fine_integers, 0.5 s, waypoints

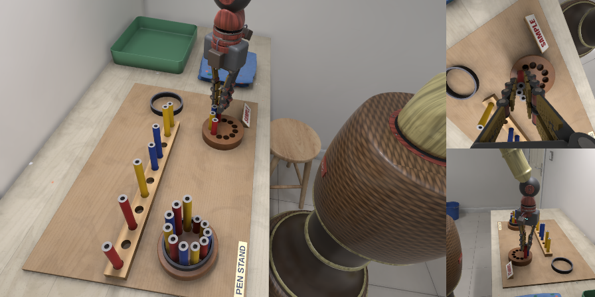R 525 -43 104, 0 0 -100, -93 37 0, 14. Camera 435 506 553, 7 -65 -75, -97 -23 10
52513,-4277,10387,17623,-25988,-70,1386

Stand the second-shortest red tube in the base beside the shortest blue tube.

52491,-4281,10428,17617,-25978,-79,2886
